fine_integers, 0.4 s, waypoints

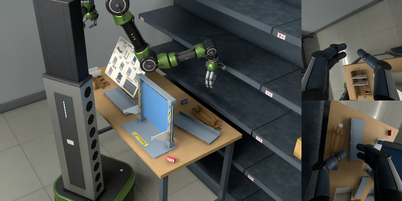R 325 -677 284, -28 -8 -96, -95 15 27, 23, tips 0 -21 145, 12 19 147, -12 19 147. L 658 403 318, 10 53 -84, 61 -70 -37, 25, tips 0 22 146, 12 -20 146, -12 -20 146. Base. Camera -1451 -1155 1421, 74 36 -57, 44 -90 0
32525,-67746,28400,18776,-21618,-1829,2304,0,-2083,14507,1152,1939,14685,-1152,1922,14672,65802,40319,31847,-24875,-8040,-3727,2458,0,2156,14554,1151,-2010,14639,-1151,-2013,14646,0,0,0

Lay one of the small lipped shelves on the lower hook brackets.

28715,-64632,11265,17299,-23028,-4180,2331,0,-2107,14514,1152,1959,14653,-1151,1938,14645,65804,40308,31853,-24876,-8041,-3724,2472,0,2163,14550,1151,-2107,14633,-1151,-2024,14641,-5,-1,2
